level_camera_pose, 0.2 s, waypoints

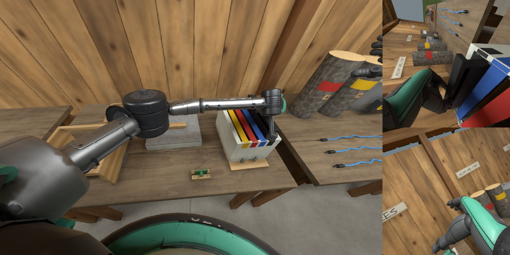R 390 104 297, -61 20 76, 69 -34 64, 96, tips 15 -12 123, 21 106 124, 4 106 125, -13 107 122, -28 104 102. L 310 368 426, -8 70 71, -99 0 -11, 10, tips 15 -29 124, 15 -63 125, 7 -45 63, -10 -43 56, -22 -42 51. Base. Head 10 47. Camera 587, 0 75 66, 100 0 0
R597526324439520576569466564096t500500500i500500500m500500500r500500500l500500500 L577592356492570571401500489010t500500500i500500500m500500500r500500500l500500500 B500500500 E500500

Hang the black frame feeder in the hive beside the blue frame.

L577597356492570571401500489000t501480493i503519494
